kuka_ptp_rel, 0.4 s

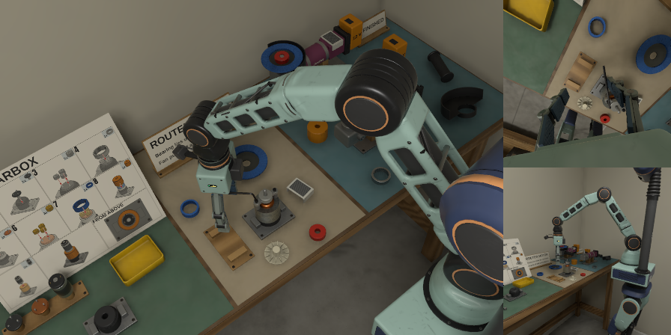R joints -23 31 4 96 -3 53 -16, 491 226 129, 0 0 -100, 70 -71 0, 88. Torso joints 429. Base. Camera -111 486 1118, 53 -30 -80, -59 -80 -10

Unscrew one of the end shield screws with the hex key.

PTP_REL {A1 -3.16, A2 -0.98, A3 -0.56, A4 1.59, A5 0.36, A6 -0.58, A7 6.27}
